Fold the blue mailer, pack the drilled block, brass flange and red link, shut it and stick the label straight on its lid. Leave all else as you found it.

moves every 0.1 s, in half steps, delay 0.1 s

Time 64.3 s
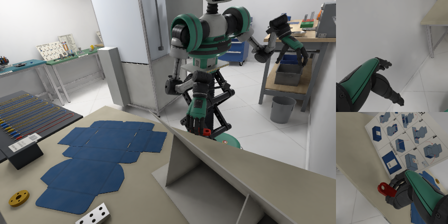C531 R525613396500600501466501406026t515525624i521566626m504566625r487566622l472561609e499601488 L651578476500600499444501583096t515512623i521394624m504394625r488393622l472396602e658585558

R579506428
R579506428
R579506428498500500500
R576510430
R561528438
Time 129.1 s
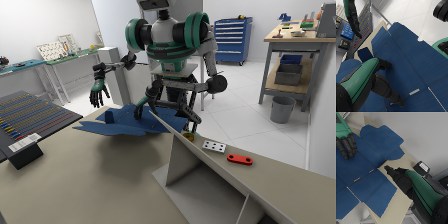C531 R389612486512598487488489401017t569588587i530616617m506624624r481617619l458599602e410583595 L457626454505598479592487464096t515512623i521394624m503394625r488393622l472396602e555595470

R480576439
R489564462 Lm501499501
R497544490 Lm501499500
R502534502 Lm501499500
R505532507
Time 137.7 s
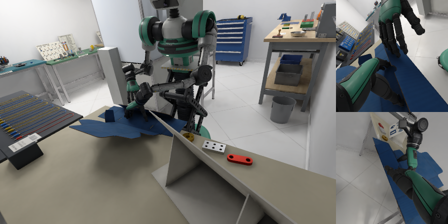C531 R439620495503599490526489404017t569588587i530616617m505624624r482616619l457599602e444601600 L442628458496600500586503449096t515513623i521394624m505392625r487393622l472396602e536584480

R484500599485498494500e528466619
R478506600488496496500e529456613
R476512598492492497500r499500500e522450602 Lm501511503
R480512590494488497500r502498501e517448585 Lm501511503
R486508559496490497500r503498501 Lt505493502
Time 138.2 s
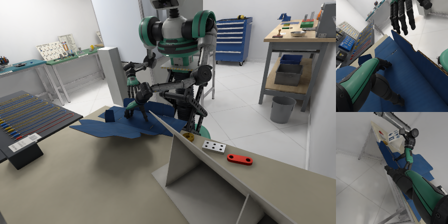C531 R435620517506597478528477407017t569588587i530616617m505624624r477619617l457599602e450592627 L442628458496600500586503449096t516513623i521394624m505393625r487393622l472396602e536584480

R495502524r503498501 Lm501512502
Lt504493502m501512502
hold
hold
Lt503492502m500512501
R479500509504492503500
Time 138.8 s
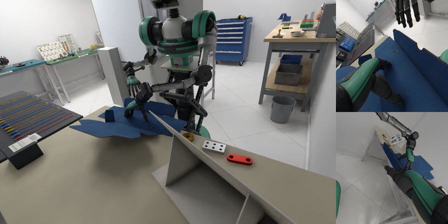C531 R433621525508597477532475408017t569588587i530616617m505624624r481617618l457599602e452588633 L442628458496600501586504449096t517512623i521394624m504393626r487393622l472396602e536584480

R442498524511478506500 Lt503491502
R415494531517470508500 Lt503492502
R405488527519470509500 Lt503493502
R417486513521474511500 Lt503494501
R438484498523482511500 Lt502495501m501509502
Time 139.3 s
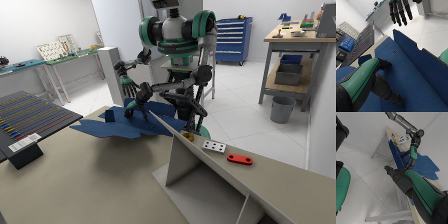C531 R419620531506599488549487414017t569588587i530616617m505624624r481617618l457599602e435584631 L442628458496600501586503448096t516512623i521394624m504395625r487393622l472396602e536584481

R474486482517490510500 Lt502496500
R520494470 Lm501508502
R536498459502500502500
R519500448500502500500 Lt502496501m500508502
R494500441500504500500 Lt502496501
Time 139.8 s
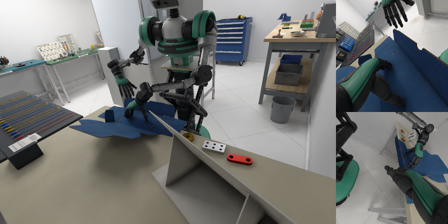C531 R415618526500600500557500418017t569588587i530616617m505624624r481617618l457599602e422582623 L442628458496600501586503449096t516511622i521394624m504395625r487393622l472396602e536584480

R478502436500506500500 Lt502496501
R475498432502504502500 Lm501507502
R480494429507502505500e477512420
R488490428511500508500e476510410 Lt501495501
R496488427513498510500r499501499
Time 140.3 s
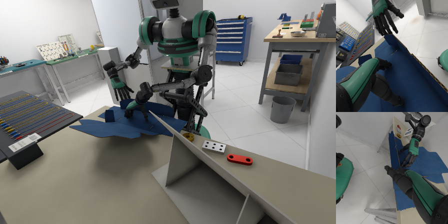C531 R411617510498600503555503416017t569588587i530616617m505624624r482616619l457599602e416585606 L442628458496600501586504449096t516512622i521394624m504395626r487393622l472396602e536584481

R505488432515494510500 Lm500506501
R515488437515492510500
R527490447513494510500m500502499 Lt500496501
R538492459509498507500i501506497m500501500
R532494474505500505500i501504498 Lm501505501
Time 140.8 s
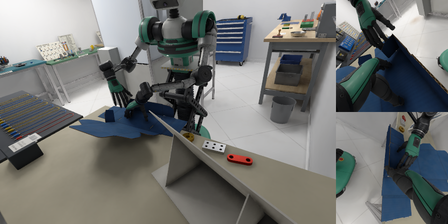C531 R413614494489598516557519420016t569588587i529613619m505624624r481617618l457599602e412585583 L442628458496600501586503449096t516512622i521394624m504395625r487393622l472396602e537585480

R516498488i501504498 Lm501504501
R498480498m500499500
R486444502494500497500i501502499 Lt500496501
R476428515487504492500
R469446536480510485500 Lm501504502
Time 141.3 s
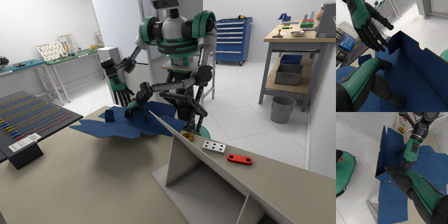C531 R416608491487598516557521420018t569588587i530618616m505624624r481617618l457599602e411584579 L442628458497600501586503449096t516511622i521394624m504395625r487393622l472396602e536584480

R465466550476514483500i500499501 Lt499496501m500503502
R462472555472516482500i500498501e514510589
R468480544478512485500
R483492522
R494500503498502498500
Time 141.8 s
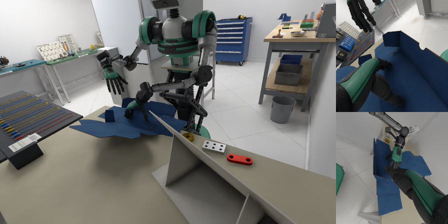C531 R408597502501600496549496413017t569588587i531616617m505624624r481617618l457599602e412585597 L442628458496600501586504449096t515511622i521394624m504395626r487393622l472396602e537584480

Lm501502501
hold
hold
Lm501502500
hold
Lm501501500
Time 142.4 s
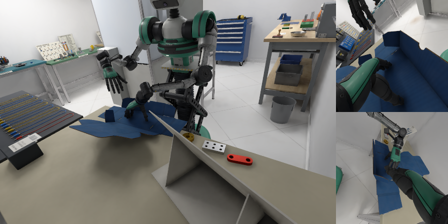C531 R408597503502600495548494413017t569588587i531616617m505624624r481617618l457599602e412585598 L442628458497600501586503449096t515511623i521394624m504395625r487393622l472396602e537584480

Rt504490506i498499501m500499500
Rt503465522i495496504m500495501r501498501l501501500
Rt482432536i493492506m499492502r504495502l505501501 Lm501501501
Rt452418530i493491506m499486501r506492503l509502501
Rt447436514m499489500r505492503l511506499
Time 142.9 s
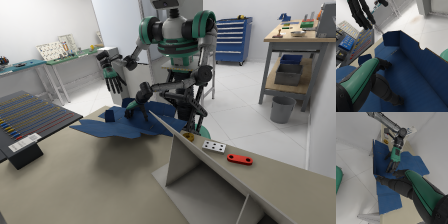C531 R408597503502600495548494413060t564539617i524611622m505617626r483613620l460600603e412585598 L442628458497600500586503449096t516511623i521394624m504394625r487393622l472396602e536584480

Rt467465500l510502500
Rt489485496m500498499
Rt493494498m500499500l503500500 Lm501501502
hold
hold
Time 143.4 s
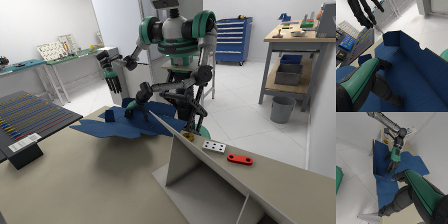C531 R408597503502600495548494413096t518488623i521604625m504607625r487607622l472603603e412585598 L442628458497600501586503449096t516510623i521394624m504394625r487393622l472396602e536584480

hold
Lt499497501m500500501
hold
hold
hold
Lt499497500m501499500
hold
hold
Lt499498500
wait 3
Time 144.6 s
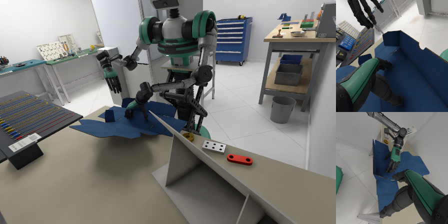C531 R408597503502600495548494413096t516487623i521604625m504607625r487607622l472604602e412585598 L442628458497600501586503449096t515510622i521394624m504394625r487393622l472396602e537584480

hold
hold
hold
hold
hold
Lt498498500
hold
hold
Lm500500501
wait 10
Lm501500500
hold
hold
hold
hold
Lt499498501
R499502492502498500500t499508502i500497501m500497500r500497500l500499501
R504498458504486501500t499514502i500491501m500491500r500492500l500494503 L500510498501498496500m500500501
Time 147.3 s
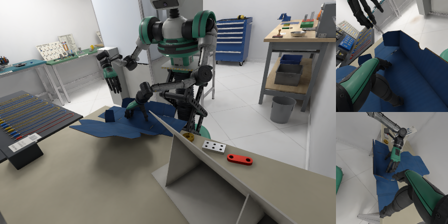C531 R408597503502600495548495413096t515488623i521604625m504607625r487607622l472604602e412585598 L442628458497600500586503449096t515511622i521394624m504394625r487393622l472396602e537584480

R509494422506474503500t500516501i500489500m500488500r500489500l500492504 L499500496501494496500
R507494404505468505500t500511500i500490499m500488500r500489499 L495492493502492498500
R503498402503466505500t500509499i500491499m500488500r500489500l500496502 L495486491500492500500t500502500
R497504403502468502500t500505500i500495500m500489500r500489500l501493503 L505486491t501503500
R489510404500470502500t500504500i500494500m500495500r500495500l501489503 L517492490
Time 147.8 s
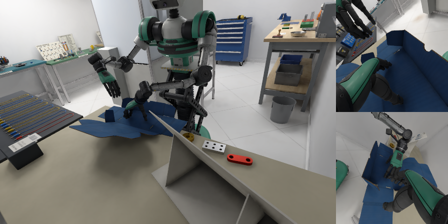C531 R409597482500600500569500427066t515507624i521588625m504589625r487590622l472595607e409580575 L442626456498600501589502454096t514510623i521394624m504393626r487393622l472396602e536584480

R483516401498470500500i500498500m499500500r500495500 L524498489t501502500
R485518405498472500500t500508500i500496500m499500500 L524500489t500501500
R490526440498480502500t500501500i500498500m500497500r500498500 L522502487
R497534477498490502500t500506500i500495500 L520502489
R498542500498496502500t500497500i500499500 L513506494
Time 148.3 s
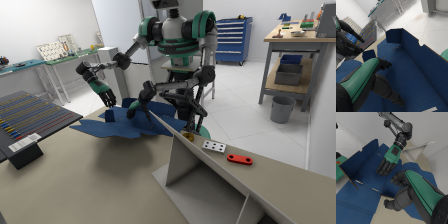C531 R406602461500600501583500445055t515513625i521583625m504584625r487583622l473585609e412568548 L447626453498600501589502454096t515513623i521394624m504394626r487393622l472396602e541585479

R500540502i500501500 L506514499
R500540500498498500500 L502520500
R500540500500496500500 L500520500
R500540500500496500500 L502518500
R498538498500496500500 Lm499500500
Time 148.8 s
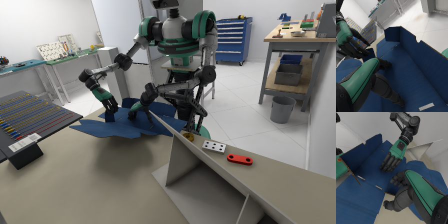C531 R406612461500600500585500447057t515511625i521583625m504583625r487583622l473585609e414569547 L448628453497600501589503454096t515513623i521394624m505394625r487393622l472396602e542585480

R496526497
Lt500499500
L502514500
Lt500498501
Lm499500501
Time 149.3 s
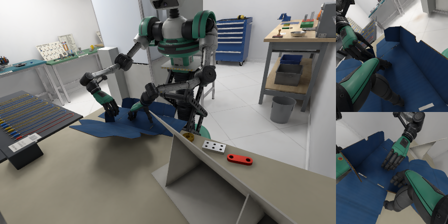C531 R406616461500600500586500448057t515511624i521583625m504583625r487583622l473585609e415570546 L448628453497600501589503454096t515513623i521394624m504394624r487393622l472396602e542585480

hold
R498502498 Lt500497501m499500502
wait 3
R500502498t500503500i500497500m500497500r500497500l500498500
Rt500505500i500495500m500495500r500495500l500496500
R502500498i500495500m500495500r500495500l500496500 Lt501497501
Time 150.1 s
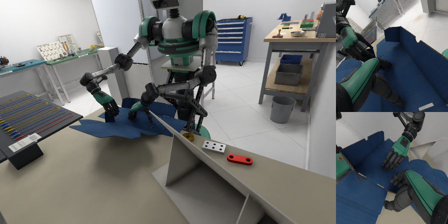C531 R406616461500600500586500448056t515511625i521582625m504582625r487583622l473584609e415570546 L449628453496600501589504454096t515513623i521394624m504394626r487393622l472396602e542585480

Rt500504500i500495500m500495500r500495500l500496500
R501500496t500504500i500495500m500495500r500495500l500496500
R501500496t500504500i500495500m500495500r500495500l500496500
R503500496t500504500i500496500m500495500r500495500l500496500
Rt500504500i500496500m500495500r500495500l500496500 Lt501496501m499500500
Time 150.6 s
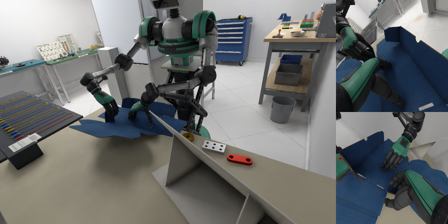C531 R406616461500600500586500448041t515518625i521574625m504574625r487574622l473577609e415570546 L449628453496600501589504454096t515513623i521394624m504394626r487393622l472396602e542585480

R500502498t500504500i500496500m500495500r500495500l500496500
R502500498t500505500i500496500m500495500r500495500l500496500
R502500498t500505500i500496500m500495500r500495500l500496500
R500500498t500505500i500496500m500495500r500495500l500495500 L500514500501498496500
R501500496t500505500i500496500m500495500r500495500l500495500 Lt501495501
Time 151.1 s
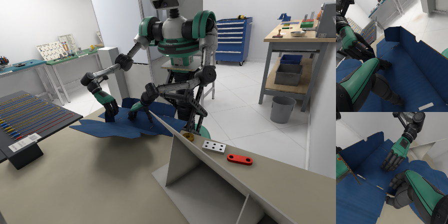C531 R407616460500600500586500448027t515525625i521568625m504566625r487566622l473571609e415570546 L449628453497600501589503454096t515513623i521394624m504393625r487393622l472396602e542585480

R503500496t500505500i500496500m500495500r500494500l500495500 Lm498500501
Rt500505500i500496500m500495500r500494500l500495500 Lt501494501
R500500498t500505500i500496500m500495500r500494500l500495500 Lm498501501
R500500498t500506500i500496500m500495500r500494500l500495500 Lt501496501
R502500498t500506500i500495500m500494500r500494500l500494500
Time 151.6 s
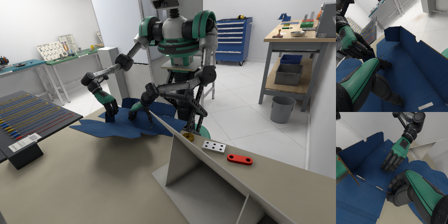C531 R408616460500600500586500448013t515532625i521561625m504558626r487558622l472563609e416570546 L449628453497600501589503454096t515511623i521394624m504392625r487393622l472396602e542585480

R502502498t500506500i500495500m500494500r500495500l500494500
R500502498t500501499i500495500r500499499l500494500
R501502496i500495500m500499499l500495500 Lm498502501
R502502498500502500500i500495500
R507506505495506503500t500510498i500498499m500497499r500499500l500495500 Lm498502502
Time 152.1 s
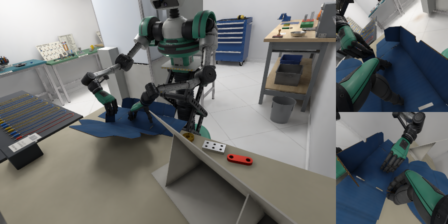C531 R409616460500600500586500448004t515534625i521554626m504552626r487554622l472554610e416570546 L449628453497600501589503454096t515511623i521394624m504393625r487393622l472396602e542585480

R516508514493508505500t501517495i499496497m500495498r501498499
R522514519491510505500t502522492i499494496m500493497r501497499l502497499 L500516502
R519518521491512505500t504521493l503496498 Lm497502501
R517522521491512505500
R518526519493512505500t505520493l501496499
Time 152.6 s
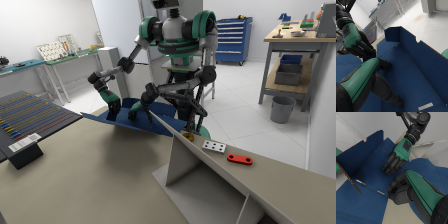C531 R413617462495600493582500443000t513537624i520550623m503551625r488553621l472553610e416578556 L449628453496600501589504454096t515511623i521394624m504393626r487393622l472396602e542585480

R518530517493514505500l500497499
R516532514494514503500l499497499 Lm498503501
R514532514495514503500
R513532512495512503500t507520492 Lm498503500
R509532507497508504500
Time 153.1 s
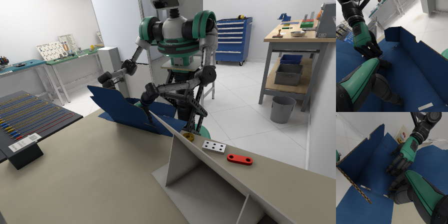C531 R417622466488598486576500435000t513537624i520550624m503551625r488552621l473552610e417586567 L449628453497600501589503454096t515511623i521394624m504393626r487393622l472396602e542585480

R503530505500506500500
R502526502500504498500 Lt502497500
R500528502t507518493i500493497m501493497l498499500
R498528502 Lt503497501
R497534504i500495498 Lt503496502m498504502
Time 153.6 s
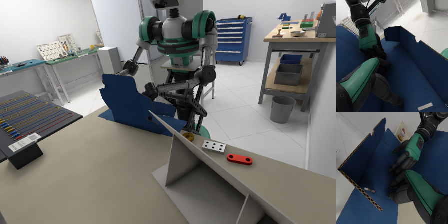C531 R419627466485597483573499432000t514538624i520551624m503551625r488552621l472550609e419588570 L449628453497600500589503454096t514511622i521394624m504393625r487393622l472396602e542585480

R497536504t503519493m501495498l502498500
Lt504496501m499503502
Lt504497500m500503501
hold
hold
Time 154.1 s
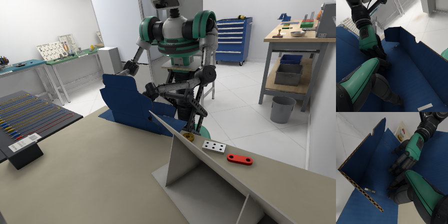C531 R419627466485597483573499431000t514538624i521551624m504551625r488552621l472550610e419588570 L449628453496600500589503454096t515511623i521394624m503393625r487393622l472396602e542585480

Lt504497501
Lm500504501
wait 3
Lm501504501
R497536504506500499500t503521491i500493497m500494497
R498534502511502506500t505530486i499488495m501491496r500498499
R498534502516504512500t505531485
R498532502518504515500m501491496
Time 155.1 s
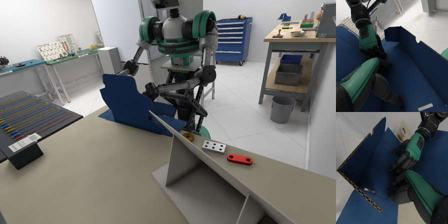C531 R419627466483597485572502431000t514538624i520551623m504551625r488551621l472550610e419588569 L449628453497600500589503454096t516511623i521394624m504393625r487393622l472396602e541585480

R496530501520504517500t506532485l500499499
R496530501522506517500 Lt503497501
R494528501520506517500
R494528503514504512500
hold
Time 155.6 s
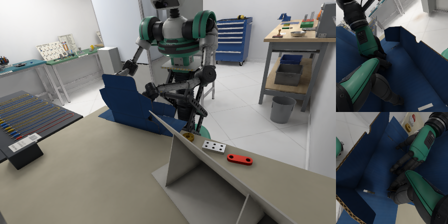C531 R420627466470595499568521429000t513538624i519550623m504550625r488550620l473548609e419586563 L449628453497600500589503454096t516511623i521394624m504393625r487393622l472396602e541585480

hold
Lt502497500
hold
Lm500505502
Lt503497501
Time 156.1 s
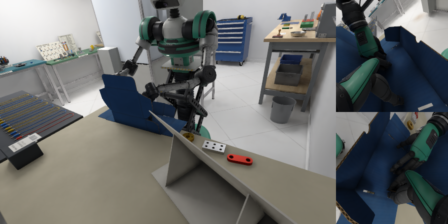C531 R420627466468595501567524429000t513537624i519550623m504550625r488550620l473548609e419585562 L449628453497600500589503454096t516510622i521394624m504393625r487393622l472396602e542585480

Lt502497501
hold
hold
Lm500505501
hold
hold
hold
hold
Lt501496501
Lm500505501
hold
hold
hold
hold
Lm500505501
hold
hold
Lt501496501
hold
hold
Lt500496501
hold
L500516498
hold
hold
hold
Lm500506501
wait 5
Lm501506501
hold
hold
L505476497
L513440494502498498500m500506502
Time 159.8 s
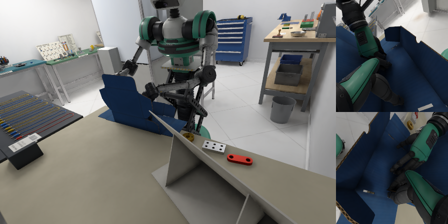C531 R420627466468595501567524429000t513537624i519550623m504550625r488550620l473548609e419585562 L449628453497600501589502455096t515510623i521394624m504394625r487393622l472396602e541585480

L543436484503488505500t500501500m500499500
L576460478505480511500t500504500m499496499
L597476473504476513500m500495499
L599478469506474513500t500503500
L597480469506474513500
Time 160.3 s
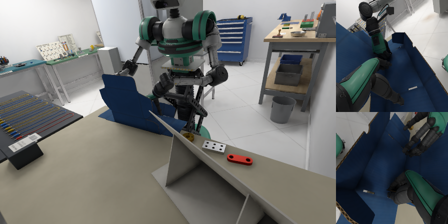C531 R420627466468595501567524429000t513537624i519549623m504550625r488550620l473548609e419585562 L466615449490599502594510468096t516511623i521394624m504394625r487393622l472396602e558587480

L595482469506476513500
L594488460504478515500
L593498452504478515500
L594502450504478517500
L585502453504478517500
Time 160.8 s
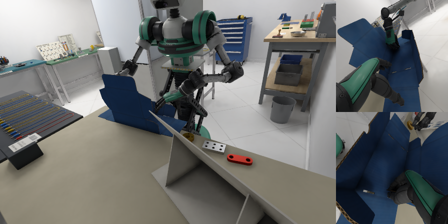C531 R420627466468595501567524429000t513537624i519549623m504550625r488550620l473548609e419585562 L491611439475597502596525489096t516512623i521394624m504394625r487393622l472396602e582587488

L553502469
L518502486500496502500
hold
hold
hold
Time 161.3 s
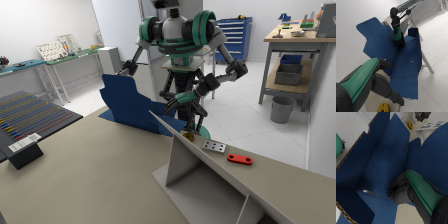C531 R420627466468595501567524429000t513537624i519550623m504550625r488550620l473548609e419585562 L500611434468595500595532497096t516512623i521394624m504394625r487393622l472396602e589586493

hold
L494504497
L492504497
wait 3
Lt502498501i500498499
Lt520485503i503487494m500492499r500497499
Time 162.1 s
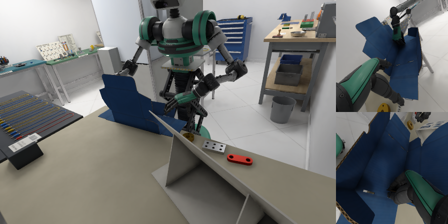C531 R420627466468595501567524429000t513537624i519549623m504550625r488550620l473548609e419585562 L500611434469595500595531497096t516512623i521394624m504394625r487393622l472396602e589586493

Lt548454495i507474485m500477494r497486495l496496498
Lt553424475i511468477m501464486r494476489l490491493
Lt533423464i510473477m501466481r491469479l485485486
Lt506447471m501475480r493475479l485486485
Lt495474484m501486486r496485484l489490488
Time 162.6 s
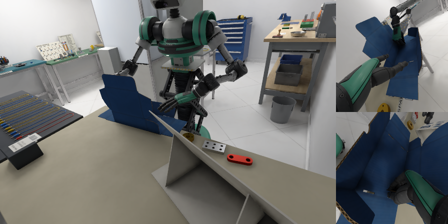C531 R420627466468595501567524429000t513537624i519549623m504550625r488550620l473548609e419585562 L500611434469595501595531497059t576431598i533360601m505353609r480363605l460386595e589586493

Lt494488493i501496494r498493492
Lm500498497l497496494
L499512480502498502500i500502502m500504505r501507508l499502501
L505532446501496508500i499507508m500510510r502512513l501507506
L503546420500494512500i499507507m500509509r501511511
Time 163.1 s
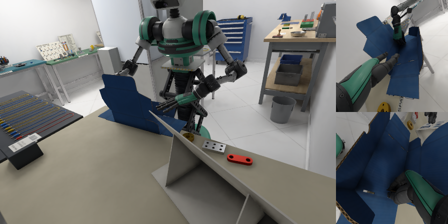C531 R420627466468595501567524429000t513537624i519550623m504550625r488550620l473548609e419585562 L500613431467595501594533498044t569413587i534359600m506347603r478356599l452381589e588586493

L492552412500496512500i499506505m500507506r501513511l501505504
L472546422500498512500i499506504m500506504r502520513l501504503
L452538439499502508500i499505503m500505503r502512508l501505503
L438528465497506504500i499506503m500506503r502511506l502506503
L434514495498512502500i499506503m500507503r501505502l502507502
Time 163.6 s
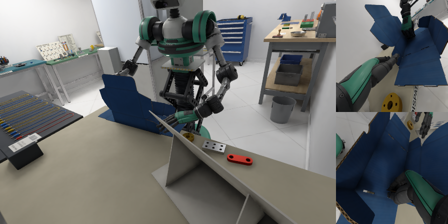C531 R420627466468595501567524429000t513537624i519549623m504550625r488550620l473548609e419585562 L494624412458591501591542499028t569412587i531374613m506365620r480379616l455395601e573587484

L443506518500518500500i499507502m500508503l501505501
L458504529500520500500i500502499m500502499l500500498
L475506537498522500500r500501501l499498498
L497508548500522500500i500503501m500503501r500499500l500501500
L508506558500522498500
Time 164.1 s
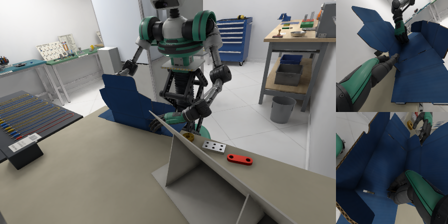C531 R420627466468595501567524429000t513537624i519549623m504550625r488550620l473548609e419585562 L484626419458590507589543483022t569412586i529380615m506371622r481384619l456399601e563586480

L508504560501518496500i502505503
L496500560499514492500i502503501
L482494558496506485500i502501501
L473490553495496477500i501500500
L469488546496486473500i500498499
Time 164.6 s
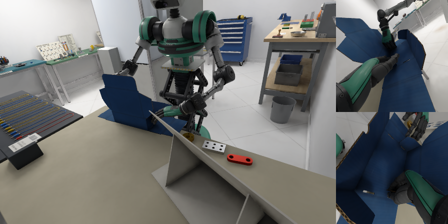C531 R420627466468595501567524429000t513537624i519549623m504550625r488550620l473548609e419585562 L484625435466594510590535473016t569412586i531386618m505377625r481383618l457401602e569589486

L470488540495478475500
L471488536495474477500
L476490527496476483500m501498499
L484496512
L494500501500496498500
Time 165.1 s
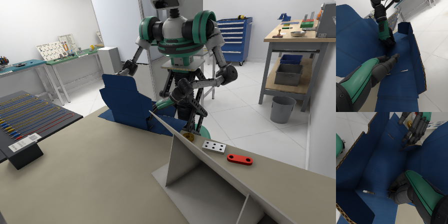C531 R420627466468595501567524429000t513537624i519549623m504550625r488550620l473548609e419585562 L478622444484599501598516490017t569412586i530384617m506377624r481383618l457401602e574590489

Lm500498499
hold
hold
L513482522501488492500
L535466541500478486500
L566468521500484488500m499498499
